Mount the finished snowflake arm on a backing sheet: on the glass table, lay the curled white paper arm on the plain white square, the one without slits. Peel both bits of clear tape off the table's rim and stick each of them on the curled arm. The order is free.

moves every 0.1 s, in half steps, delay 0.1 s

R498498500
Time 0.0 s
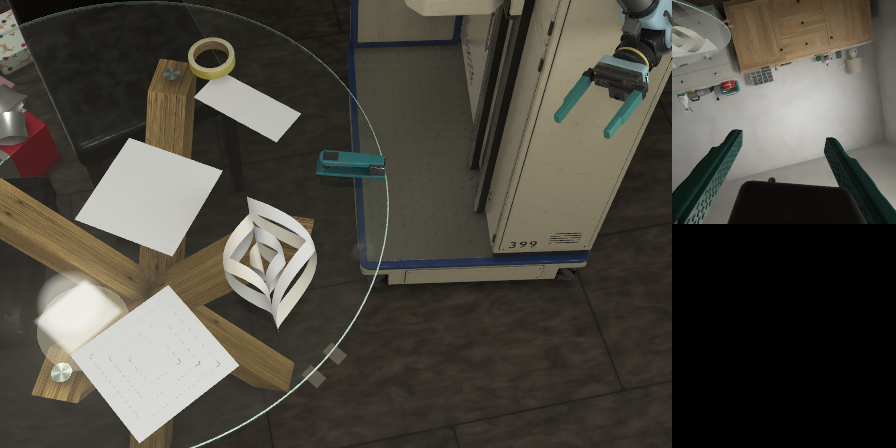C558 R591800485440507420574468441080e573727531

R490504494498502496500
R476514484492506492494
R458524472486510486500
R444532462482512482490
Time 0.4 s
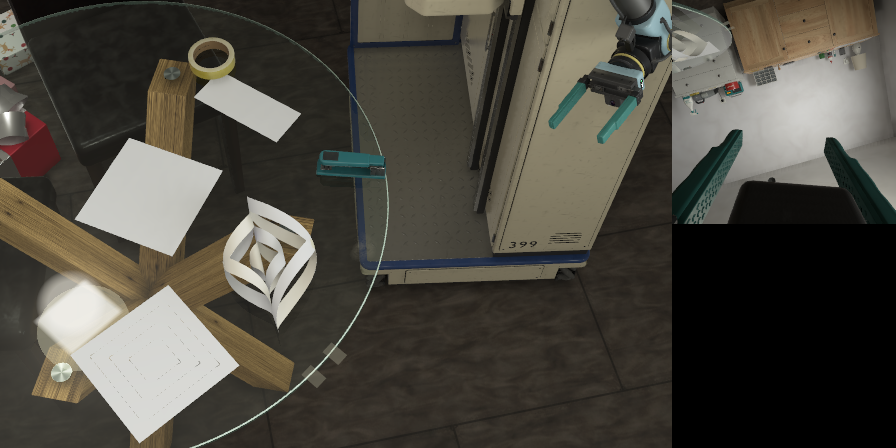C558 R586803481437506423570460440074e571729528

R436538456480514478500
R432542452480516476497e466534460
R430542452478516476500e462536460
R430542452478514476496e462536464
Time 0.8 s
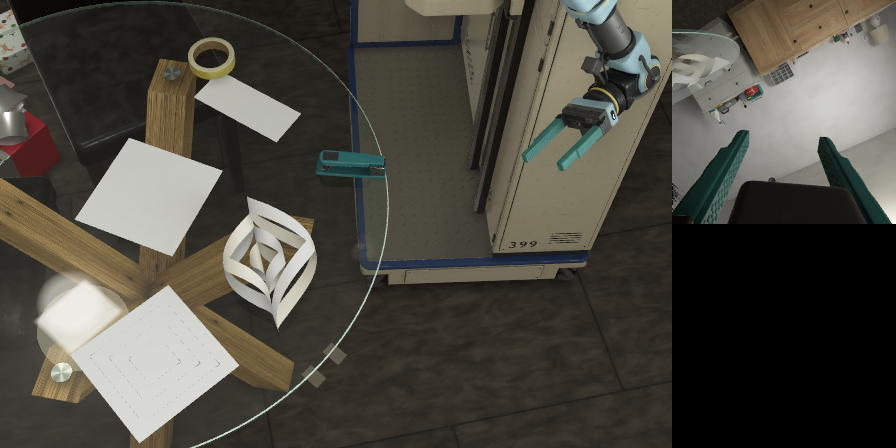C558 R572812471429506430554440441067e565736520

R432542452478514476500e462534468
R432542452478516476496e478526476
R432542452478516476500e486522482
R432542452478516476496
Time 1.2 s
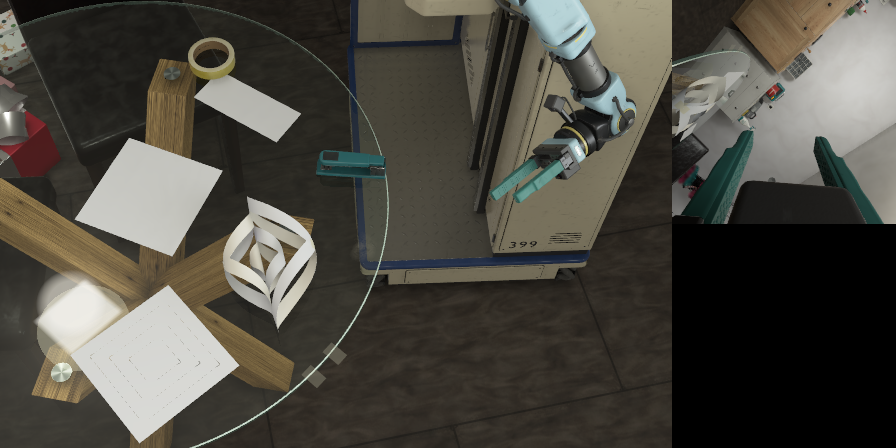C558 R557821460423508437535423447059e559742515

R432546452480516476500
R432544452480514476496e482524484
R432544452478514476500e484524486
R434542452478514476496e470530482
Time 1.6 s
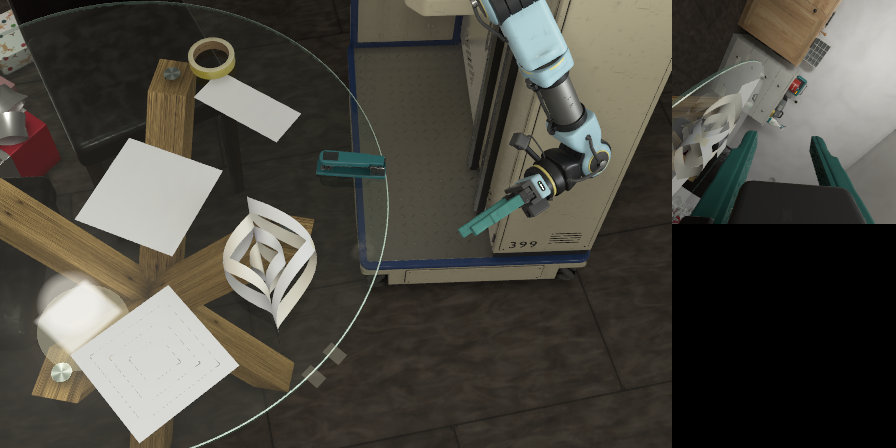C558 R544830450418512444517412456051e555747511

R432544452478516476500e458536478
R434542452478516476496e456536480
R434544452478514476500e454538482
R434546452478514476496
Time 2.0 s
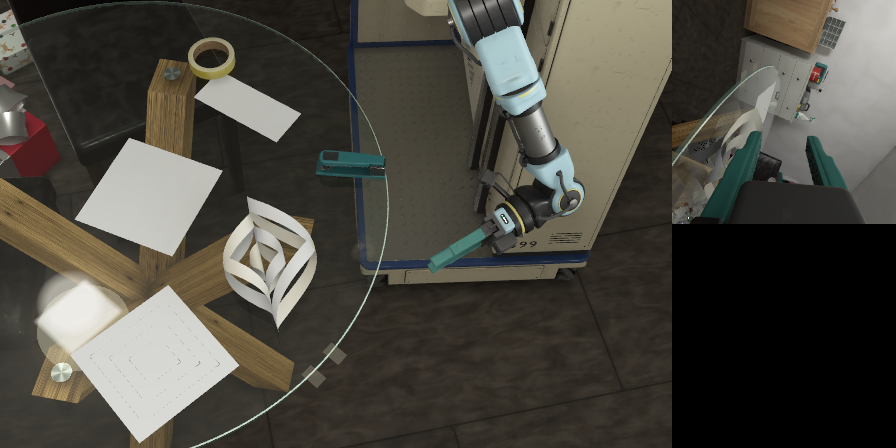C558 R529840439414519452495404471043e547755507

R434546452478514476500
R434544452478514476497
R436542454480514476500
R442538458482514478500
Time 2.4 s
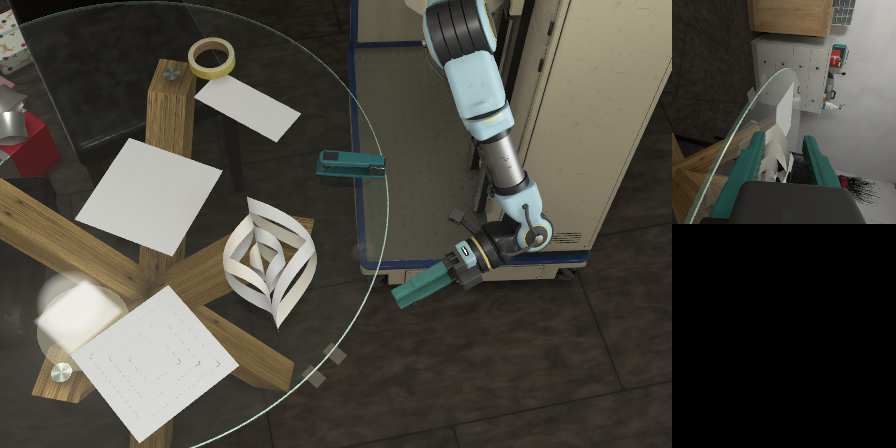C558 R514850428413526458476404489036e538764503

R454532466484510482500e466534494
R466522476488508488500e472528496
R482512486494504492500
R494504494498500496497
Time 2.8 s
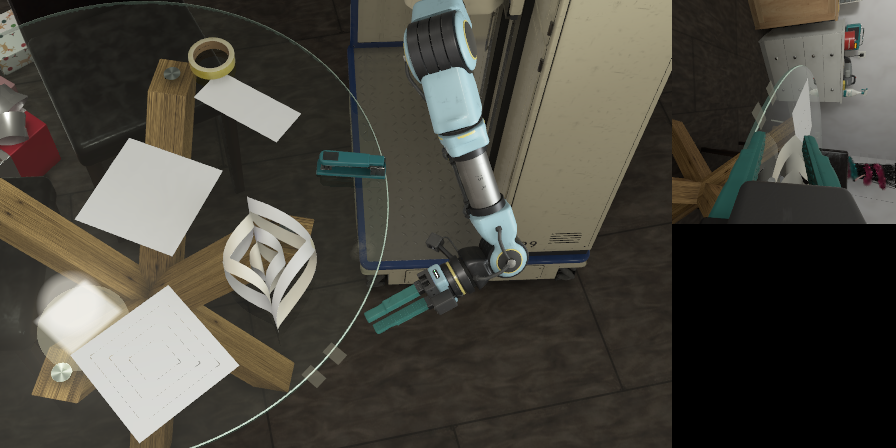C558 R505856421413533462464407501036e531772502

R500498500498500500497
R500498502500500500500
hold
hold
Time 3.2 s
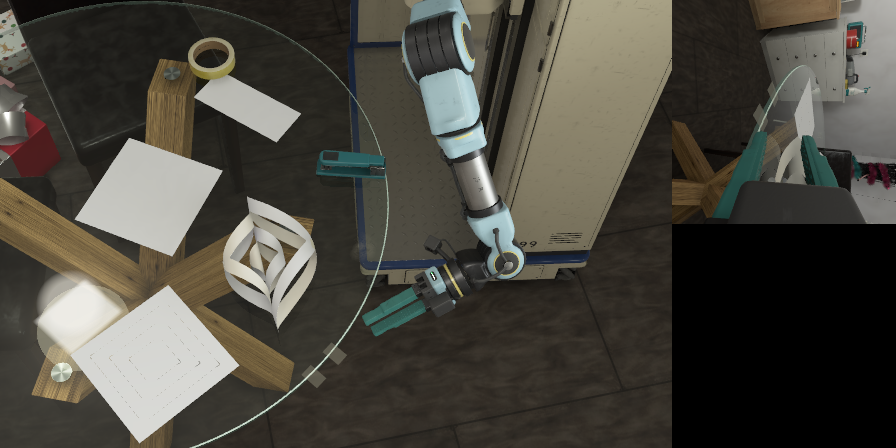C558 R505857421414533462463407502033e531773501

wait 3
R500496502
hold
hold
R498500500
R490516492
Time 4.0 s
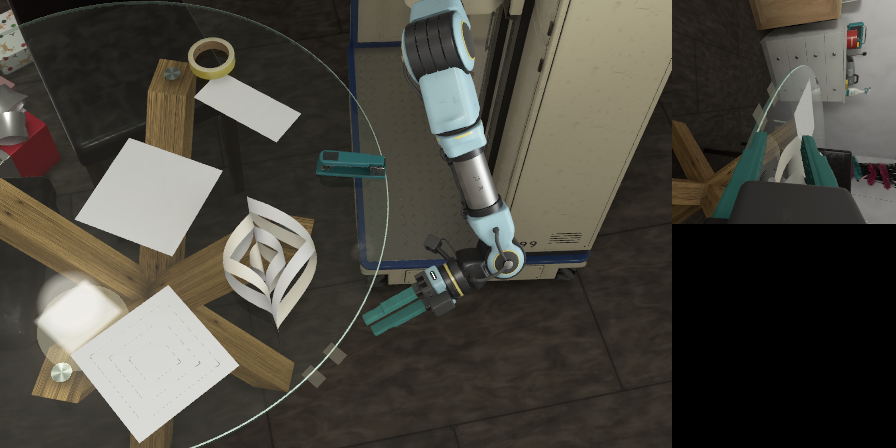C558 R505857421414533462463407501033e531773502

R478534482
R470544476
R466544474498498500500
R466536478
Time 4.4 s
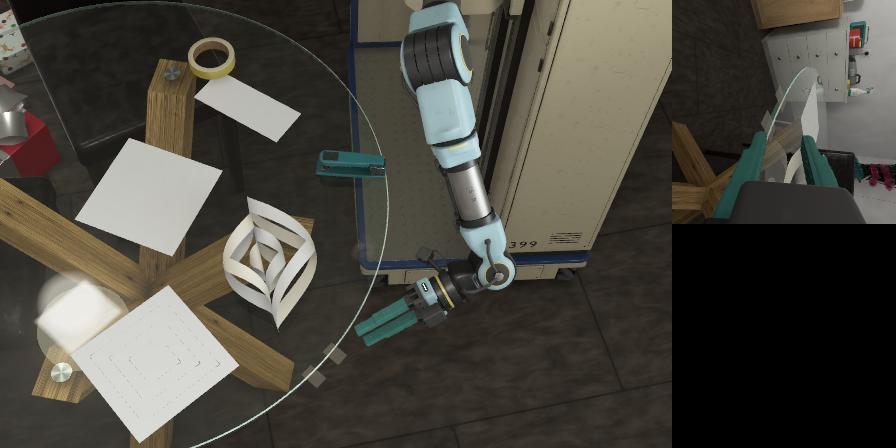C558 R501863418414533462463407501033e530779500

R466524482
R466514486
R468510488
R482504494
